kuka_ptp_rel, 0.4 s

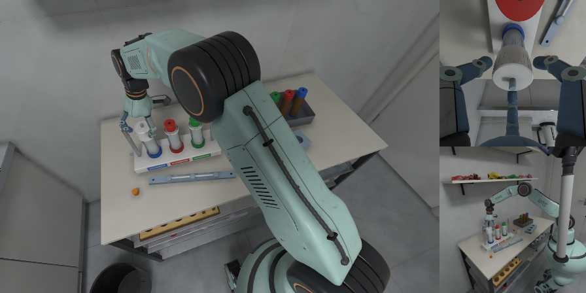R joints -24 43 68 8 59 -130, 567 298 204, 1 18 -98, -87 49 8, 69, tips 0 -43 147, 37 21 147, -37 21 147. Torso joints 305. Base. Head -19 55. Camera 38 186 747, 54 -19 -82, -33 -95 0

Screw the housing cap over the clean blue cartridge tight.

PTP_REL {A1 -0.21, A2 -0.08, A3 0.09, A4 -0.68, A5 -0.13, A6 2.85}
GRIP(43.5)
SET_thumb({thumb_x 0.0, thumb_y 4.3, thumb_z 0.8})
SET_index({index_x -4.2, index_y -1.3, index_z 0.1})
SET_middle({middle_x 3.3, middle_y -1.6, middle_z 0.2})
